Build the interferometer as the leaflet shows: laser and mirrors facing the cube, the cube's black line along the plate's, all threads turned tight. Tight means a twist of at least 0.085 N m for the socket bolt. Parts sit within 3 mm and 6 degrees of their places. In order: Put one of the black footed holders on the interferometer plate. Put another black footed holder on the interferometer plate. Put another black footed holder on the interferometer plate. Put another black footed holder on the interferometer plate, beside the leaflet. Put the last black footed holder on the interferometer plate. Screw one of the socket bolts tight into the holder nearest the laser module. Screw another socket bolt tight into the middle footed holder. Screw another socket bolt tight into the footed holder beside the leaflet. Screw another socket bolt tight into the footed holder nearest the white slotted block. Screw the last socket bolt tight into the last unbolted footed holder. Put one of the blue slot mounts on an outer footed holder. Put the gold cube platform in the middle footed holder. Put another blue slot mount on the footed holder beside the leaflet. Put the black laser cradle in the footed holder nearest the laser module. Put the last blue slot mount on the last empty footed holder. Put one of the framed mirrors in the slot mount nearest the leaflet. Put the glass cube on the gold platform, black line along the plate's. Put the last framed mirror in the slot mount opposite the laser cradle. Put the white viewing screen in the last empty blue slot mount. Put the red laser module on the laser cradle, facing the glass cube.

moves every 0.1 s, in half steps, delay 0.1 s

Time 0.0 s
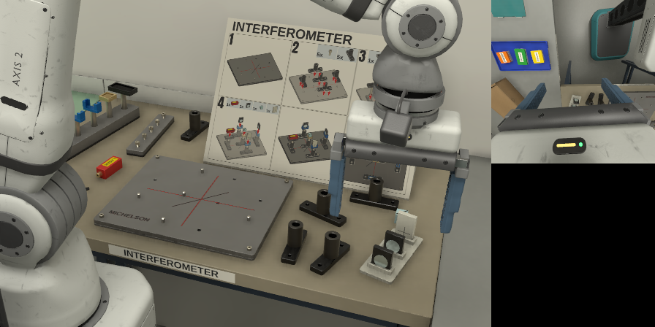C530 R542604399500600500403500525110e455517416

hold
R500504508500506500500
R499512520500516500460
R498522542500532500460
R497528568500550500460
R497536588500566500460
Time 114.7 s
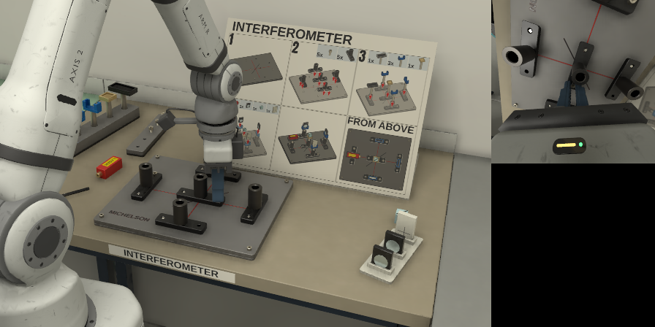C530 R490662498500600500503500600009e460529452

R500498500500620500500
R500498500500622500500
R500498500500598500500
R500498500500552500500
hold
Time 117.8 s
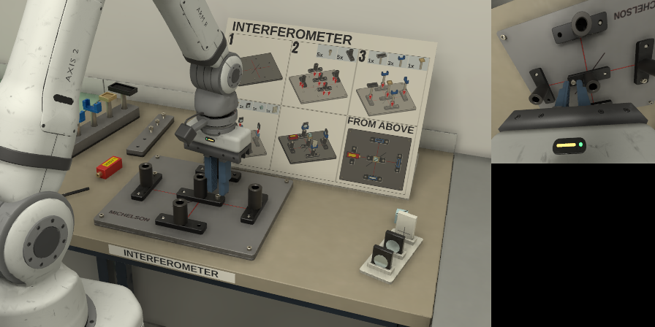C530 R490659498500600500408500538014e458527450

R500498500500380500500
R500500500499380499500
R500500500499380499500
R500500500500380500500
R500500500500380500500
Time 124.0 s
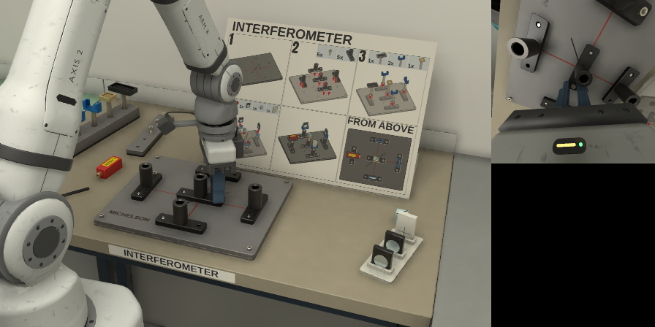C530 R490662498500600500478500598014e460529452

hold
hold
hold
R500504500500528500500
R500504500500574500500
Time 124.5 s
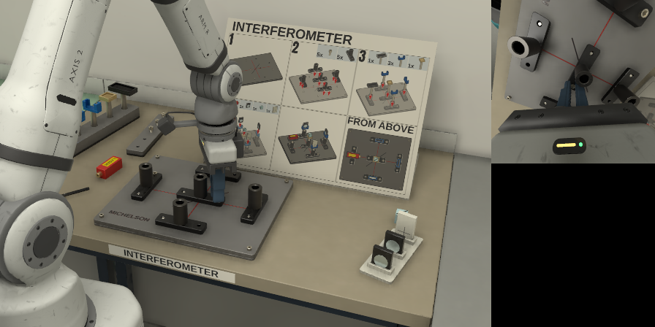C530 R490662498500600500478500597008e460529452

R500504500500612500500
R500504500500628500500
R500504500500632500500
R501504499500632500500
R501504499500606500500
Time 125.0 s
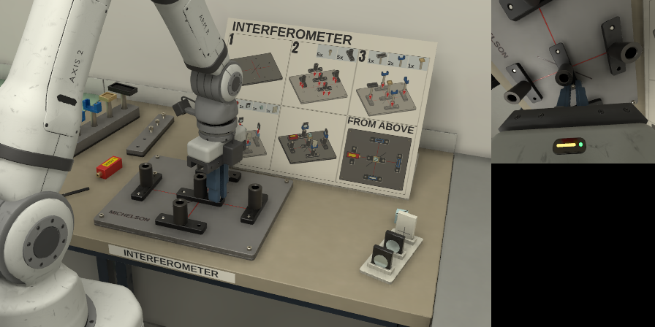C530 R490662498500600500567500574009e460529452

R500504500500558500500
hold
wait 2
R500504500500500500510
R500504500500500500505
hold
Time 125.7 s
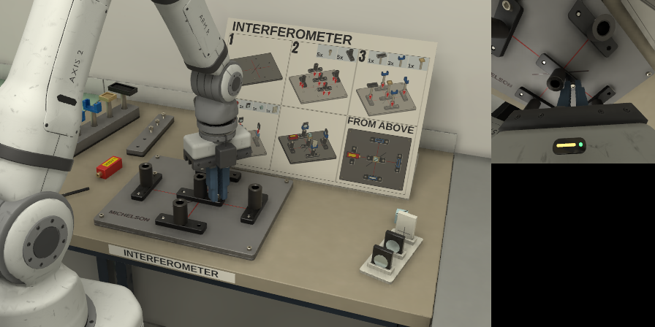C530 R490662498500600500589500546008e460529452

hold
R496494498
R499478499
R500450500
R500426500
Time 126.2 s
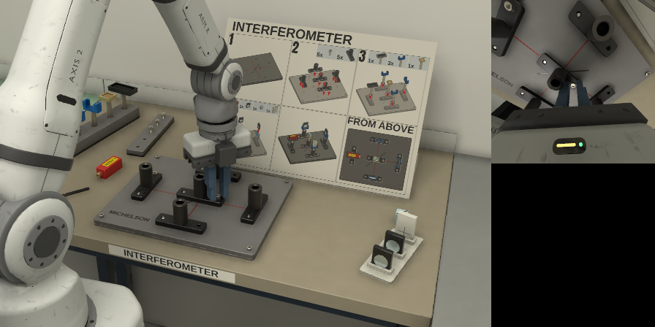C530 R490661498500600500589501546013e459528451

R500420503
R498432504500496500500
R491456519500482500510
R481476542500462500500
R469490572500436500500
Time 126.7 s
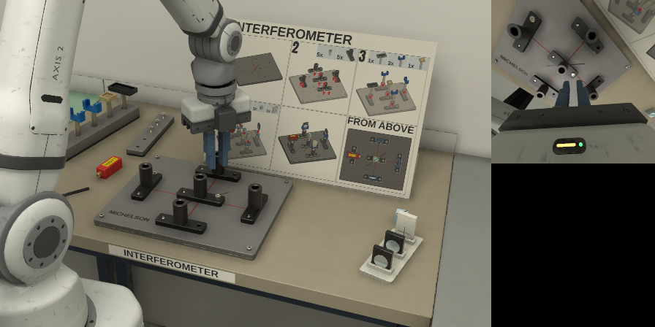C530 R490644499500600500587500550013e453523442

R458502596500414500500
R449510610500398500500
R446518615500392500500
R447522617500392500500
R447526617500392500500
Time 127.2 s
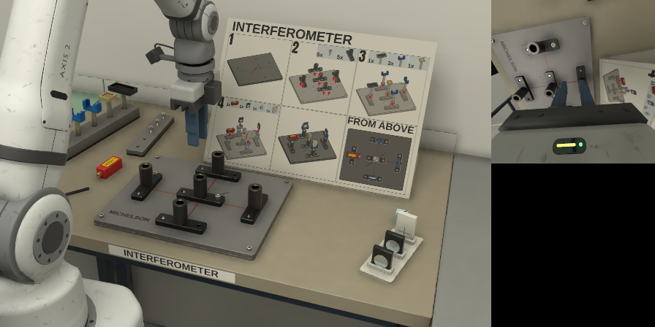C530 R479645522500600500530500595023e451528456

R447526617501390501500
R447528617501390501500
R447528617501390501500
R447528617500392500500
R449528613501396499500
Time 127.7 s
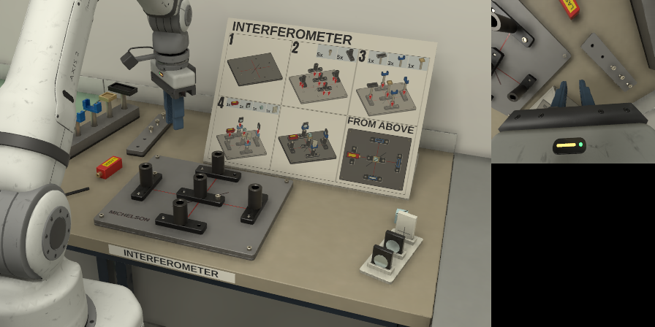C530 R465651551500600499440500580023e448542477

R452526604503402500500
R463522583501420501500
R475518558501444501500
R486512532501468501500
hold
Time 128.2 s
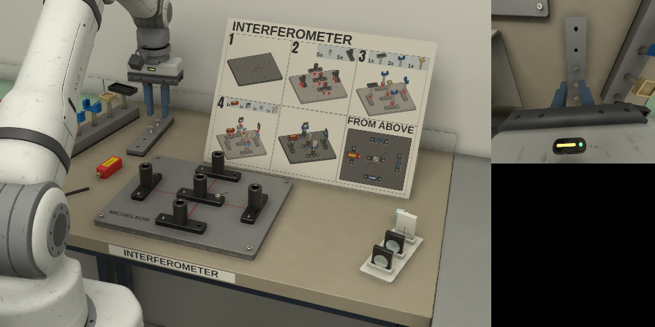C530 R454658575500600499401500517023e443559492

R499500501
hold
hold
R503506500
R503512500
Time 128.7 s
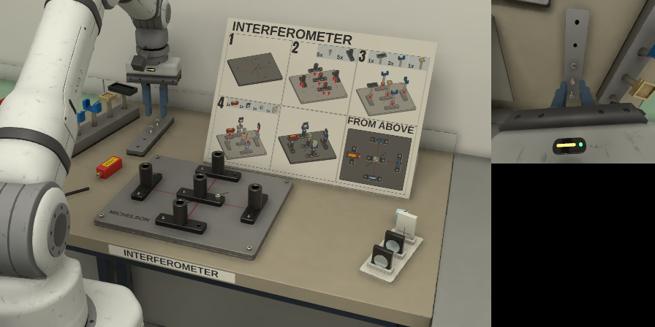C530 R454658576499600500401499511023e443560493

R503516500
R500516500
R500516500
R500514500
R500508500
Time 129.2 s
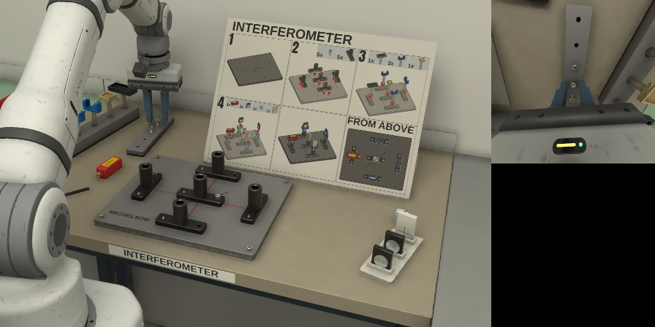C530 R454662577499600500401499511023e443562494

hold
hold
R499500499500500500477
hold
hold
hold
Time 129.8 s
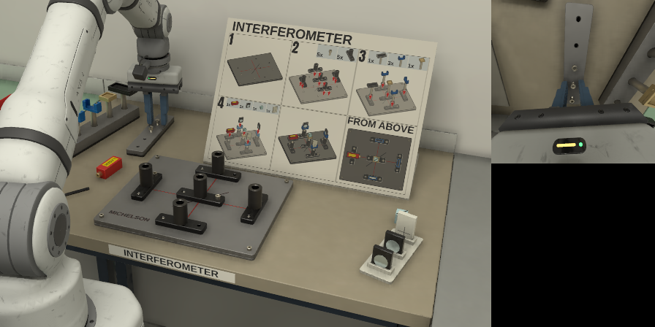C530 R454663576499600500401499511016e443563495

hold
hold
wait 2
R500484500
R501470499
R503458497501496499500
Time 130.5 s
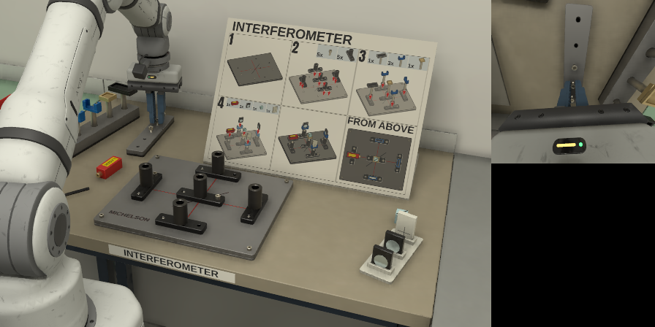C530 R454661577499600500401499511008e443562494

R507458490500490500500
R521458473499470499500
R537458452499450499500
R552458430500428500500
R561460416500416500500
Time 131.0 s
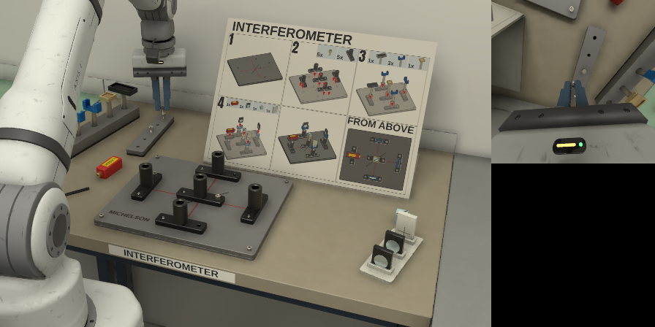C530 R459651570500600500401500486008e444554489

R566462412500408500500
R566464412499408499500
R566466412499406499500
R566470412499406499500
R566474412499406499500
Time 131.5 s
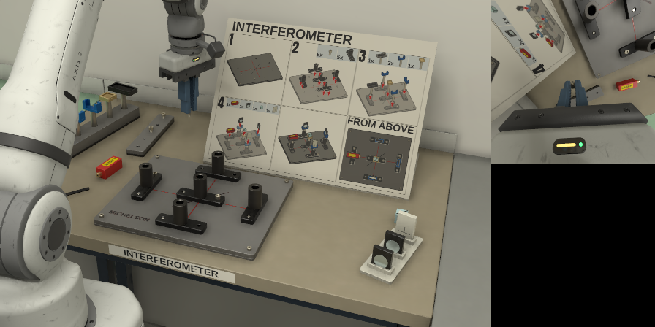C530 R476642548500600500441500420008e451539473

R566480412499408499500
R566488412499408499500
R564498413500408500500
R557514423500418500500
R546534435499432499500
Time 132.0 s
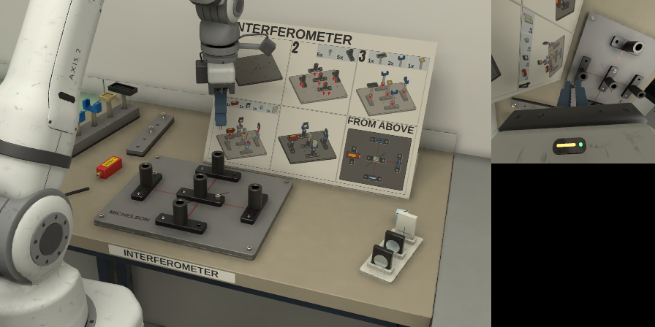C530 R492639526500600500516500401008e456531458

R528562460499456499500
R513584482499478499500
R504576496500492500500
R501552499500498500500
R499524499
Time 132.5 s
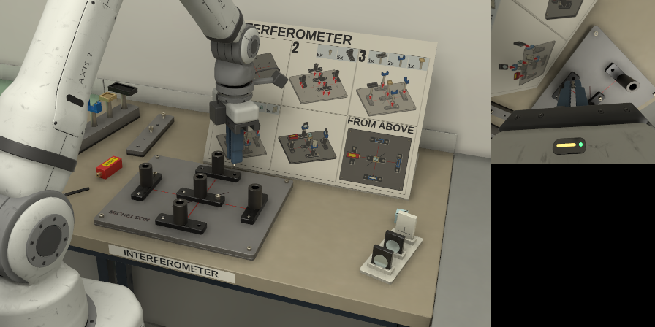C530 R498655519500600500542500409008e462534460

hold
hold
R500498500
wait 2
R501502499
R501504499
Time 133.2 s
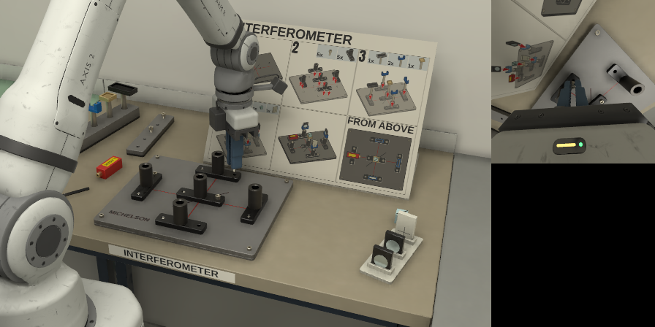C530 R498657519500600500542500409008e463535461

R501506499
R500508500
R500510500
R500512500
R500516500
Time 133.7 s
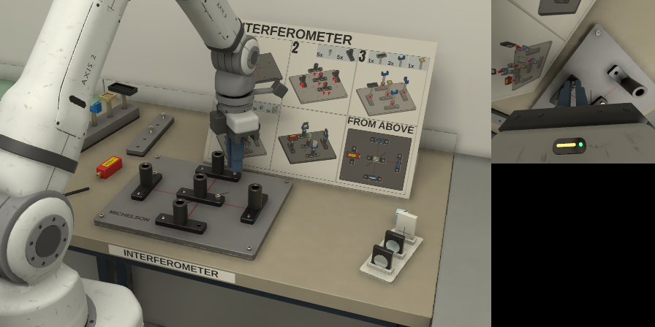C530 R498659519500600500542500409008e464536462

R500516500
R500512500
hold
hold
R500502500500546500500
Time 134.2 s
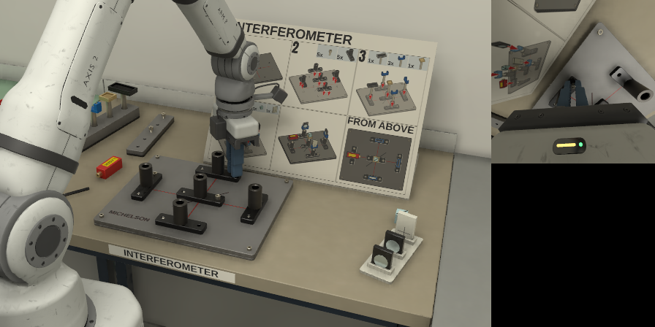C530 R498662519500600500542500409008e464537464

R499502499500594500500
R499502499500620500500
R499502499500622500500
R499502499500624500500
R500502500500624500500
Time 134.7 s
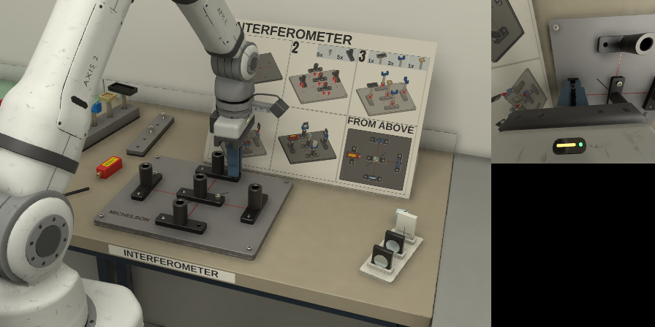C530 R498662519500600500462500408008e464537464

R499500501500624500500
R499500501500624500500
R499500501501622501500
R499500501501622501500
R499500501500622500500
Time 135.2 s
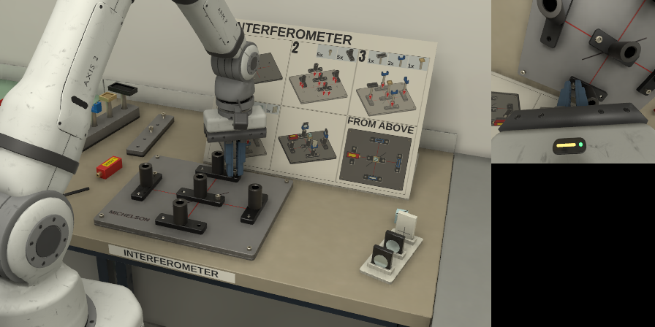C530 R498662519500600500401500488008e464537464

R500500500500622500500
R500500500500622500500
R500500500500622500500
R500500500501622499500
R500500500501622499500
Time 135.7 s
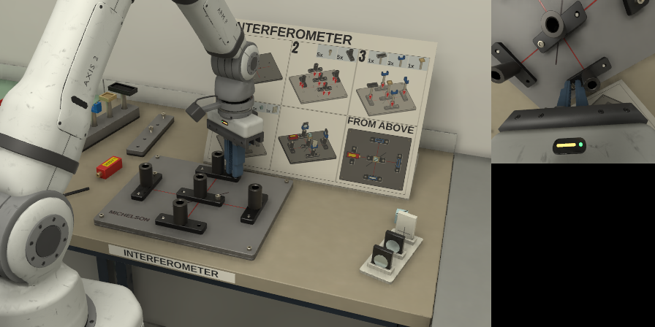C530 R498662519500600499441500581008e464537464

R500500500500622500500
R500500500501622501500
R500500500501622501500
R500500500500622500500
R500500500500622500500
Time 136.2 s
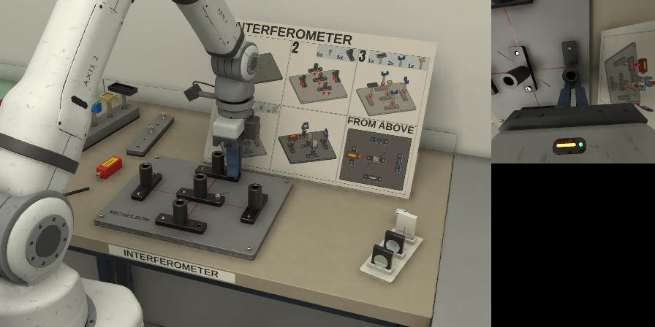C530 R498662519500600500542500591008e464537464

R500500500500614500500
R500500500500576500500
hold
R500500500500506500500
hold
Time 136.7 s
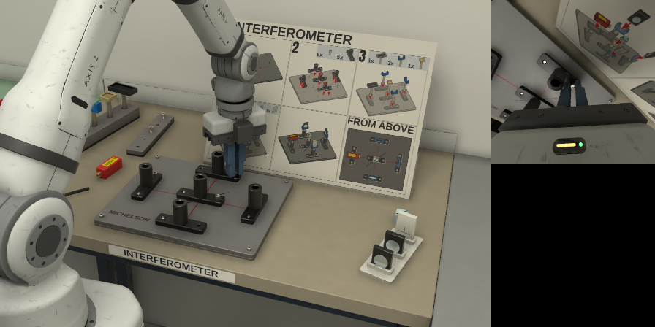C530 R498662519500600500589500546008e464537464

hold
R500500500500500500510
R500500500500500500505
hold
hold
R500492500500474500500
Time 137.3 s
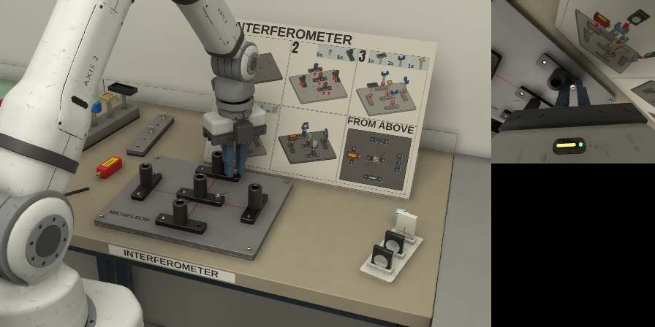C530 R498662519500600500589500546013e464537464

R500482500500426500500
R500480500500388500500
R499488499500374500500
R500496500500372500500
R500500500500372500500
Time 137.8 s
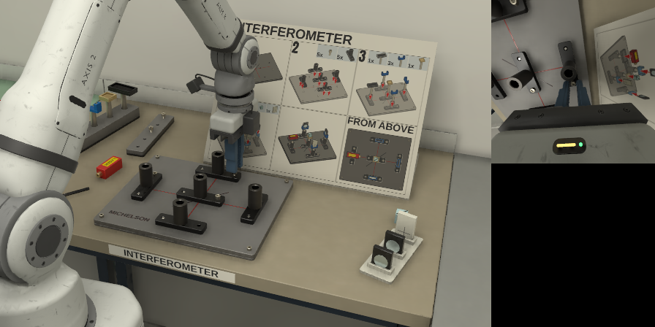C530 R498659519500600500532500595013e463536462

R500500500500372500500
R500500500500372500500
R500500500500372500500
R500500500500372500500
R500500500500372500500
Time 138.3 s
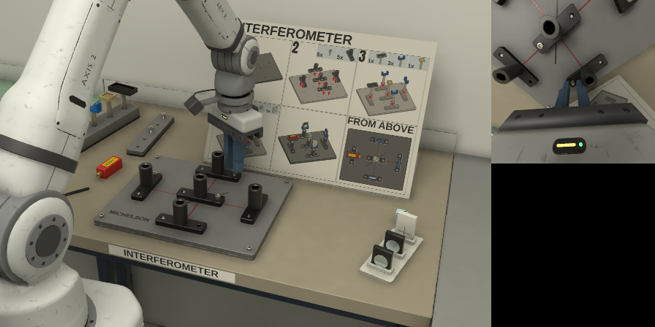C530 R498659519500600500429500571013e463536462

R500498500500372500500
R500498500499372499500
R500500500499372499500
R500500500500372500500
R501500499500372500500
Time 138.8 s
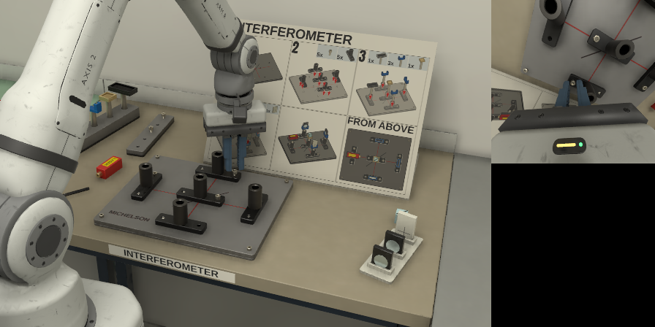C530 R498659519500600499405500468013e463536463

R501506499500372500500
R499516499500370500500
R499520499500388500500
R500512500500418500500
R500502500500454500487
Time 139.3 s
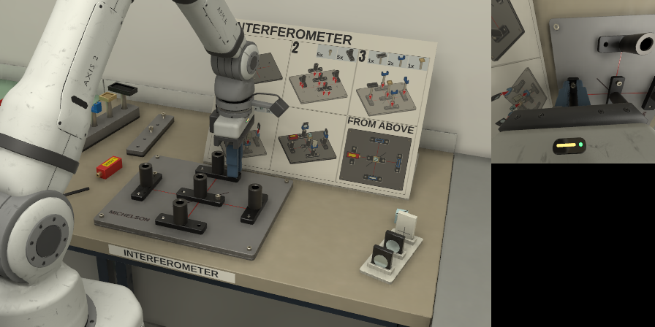C530 R498662519500600500480500402013e464537464

R500500500500480500500
hold
hold
hold
hold
R500500500500524500500
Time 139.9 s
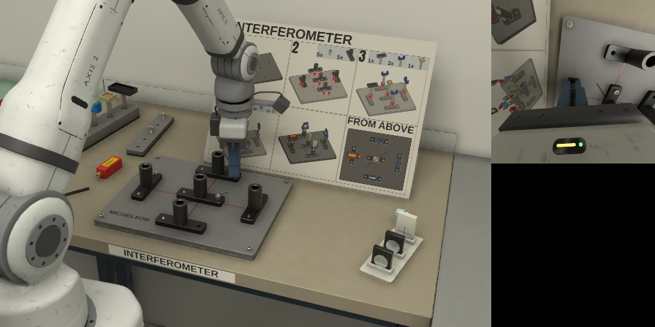C530 R498662519500600500494500400008e464537464

R500500500500570500500
R500500500500604500500
R500500500500618500500
R500500500500620500500
R500500500500620500500
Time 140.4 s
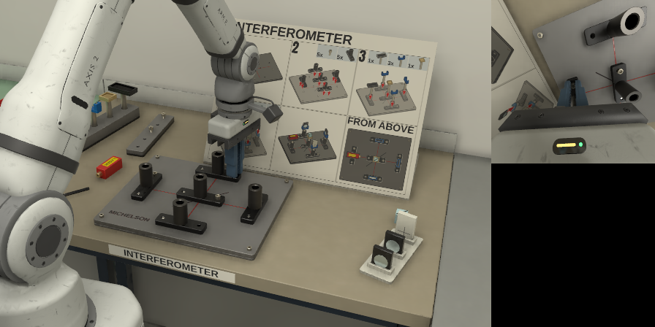C530 R498662519500600499438499422008e464537464

R500500500500620500500
R500500500500620500500
R500500500501620499500
R500500500501620499500
R500500500500620500500
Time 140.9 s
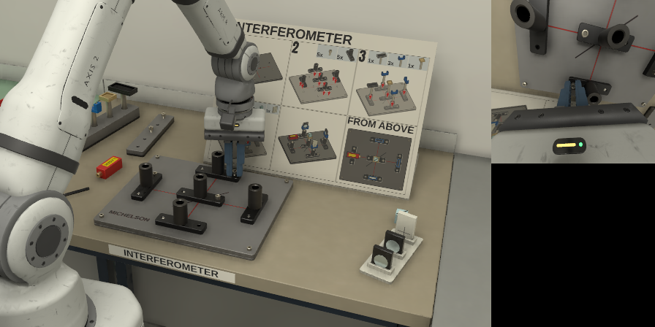C530 R498662519500600500401500514008e464537464

R500500500500620500500
R500500500500620500500
R500500500500620500500
R500500500501620501500
R499500501500620500500
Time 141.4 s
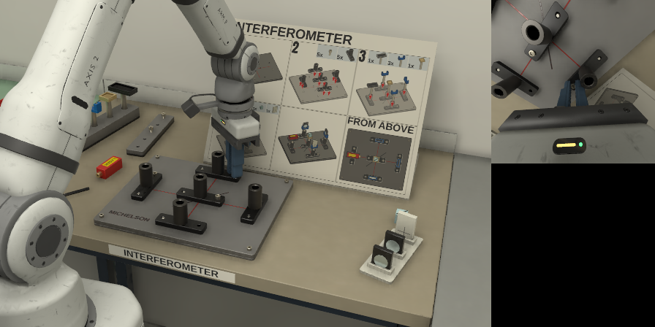C530 R498662519500600499463501593008e464537464

R500500500500620500500
R500500500501620499500
R500500500501620499500
R499500501500620500500
R499498501500596500500
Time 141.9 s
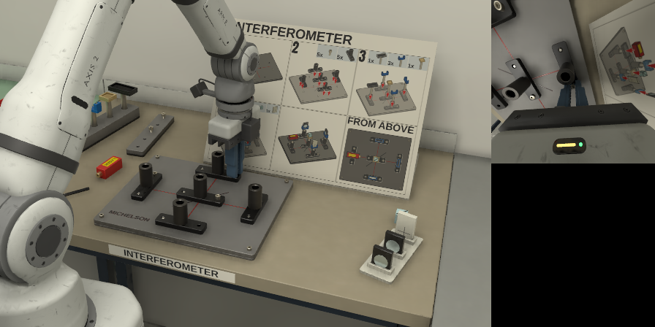C530 R498662519500600500561500579008e464537464

R499498501500550500500
hold
R499498501503502500500
hold
hold
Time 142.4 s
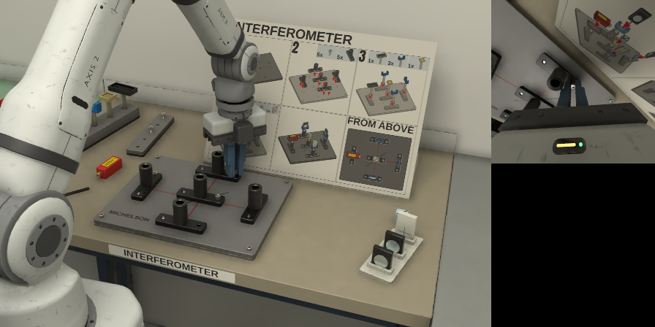C530 R498662519500600499589500546008e464537464

R500498500500498500510
R500498500500498500505
hold
hold
R500498500500492500500
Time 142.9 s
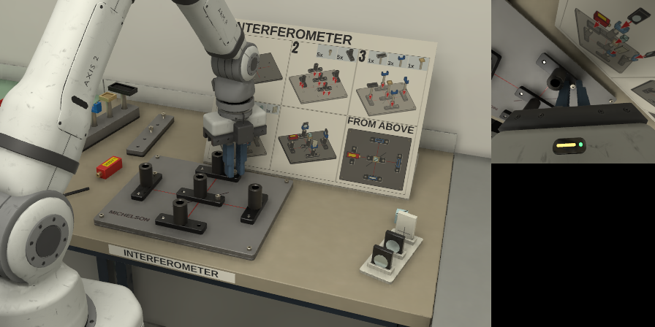C530 R498662519500600500589500546013e464537464

R500488500500450500500
R500478500500404500500
R500482500500378500500
R500492500500374500500
R500500500500372500500
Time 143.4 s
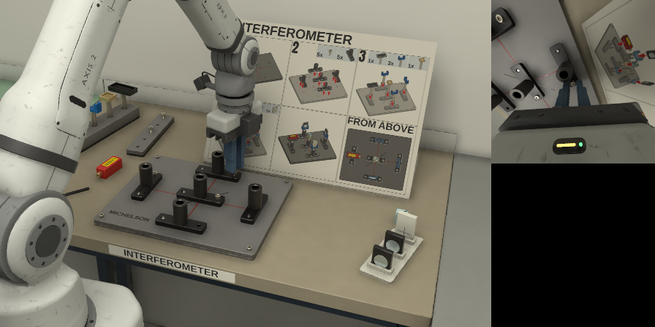C530 R498659519500600500552500585013e464536462

R500500500500372500500
R499500499500372500500
R500500500500372500500
R500500500500372500500
R500498500499372499500
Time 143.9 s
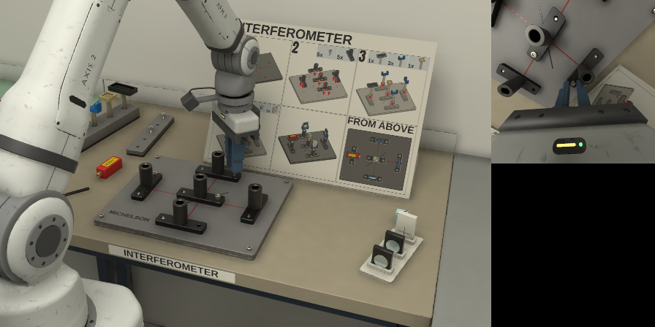C530 R498659519500600500447500585013e464536462

R500498500499372499500
R499498501500372500500
R500500500500372500500
R500500500500372500500
R500500500500372500500
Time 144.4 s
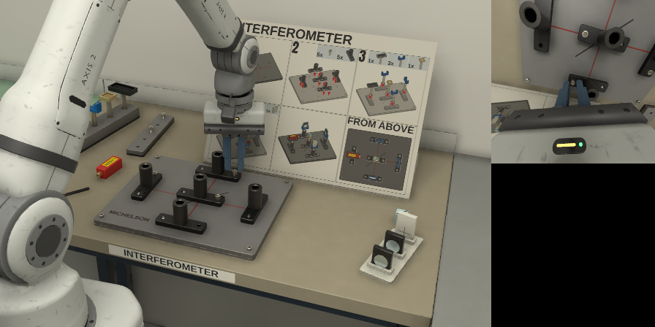C530 R498659519500600500400500490013e463536462

R500502500500372500500
R501512499500372500500
R499522499500376500500
R499518499500400500500
R499508499500430500487
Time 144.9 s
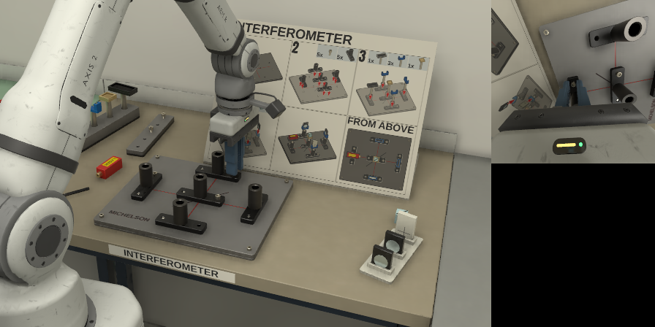C530 R498661519500600500464500407013e464537463

R500500500500464500500
hold
hold
R500500500501508499500
R500500500500546500500
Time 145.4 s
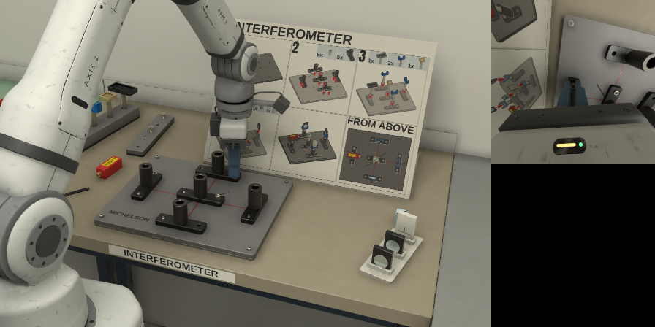C530 R498662519500600500496500400008e464537464

R500500500500590500500
R500500500500614500500
R500500500500620500500
R500498500500620500500
R500498500500620500500
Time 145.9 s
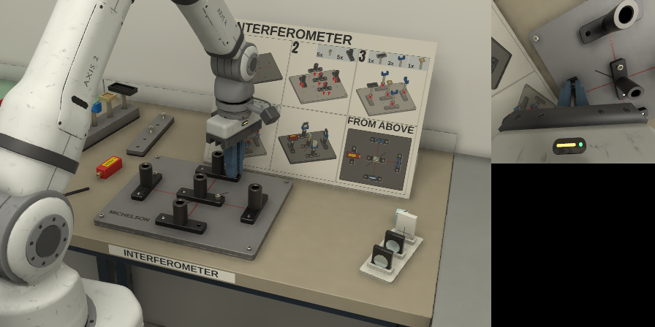C530 R498662519500600500431500427008e464537464

R500498500500620500500
R500498500500622500500
R500498500500622500500
R499498499500620500500
R499498499500620500500
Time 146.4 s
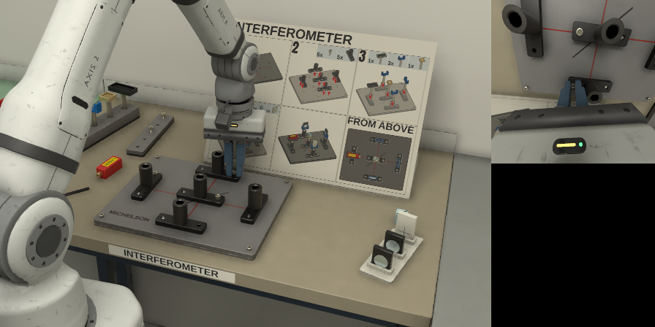C530 R498662519500600500403500524008e464537464

R499498499500620500500
R497498500500620500500
R497498500500620500500
R497498500500622500500
R497498500500622500500
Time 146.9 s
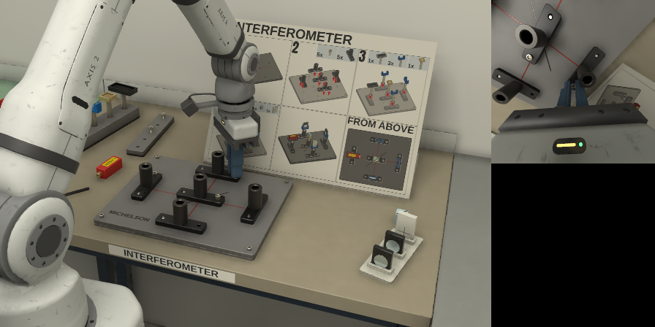C530 R498662519500600500471500596008e464537464

R499498501500620500500
R499498501501620501500
R499498501501620501500
R499498501500614500500
R499498501500574500500
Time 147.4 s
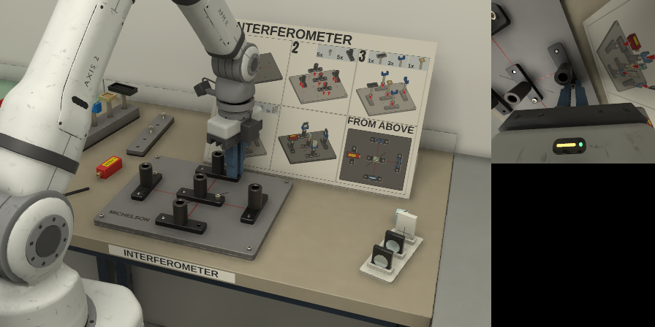C530 R498662519500600499569501572008e465537464

R499498501501530499500
hold
hold
R499498501500500500510
R499498501500500500505
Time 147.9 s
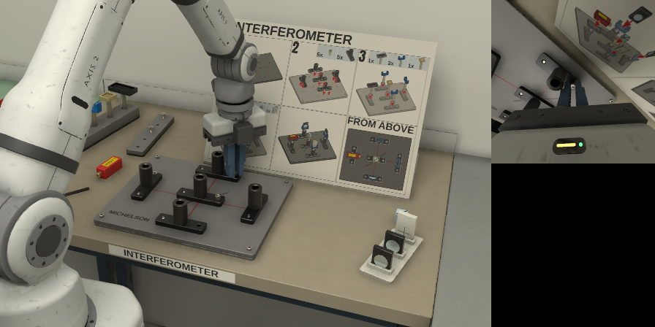C530 R498662519500600500589500546008e464537464

hold
hold
R500498500501490501500
R500488500500450500500
R500478500500406500500
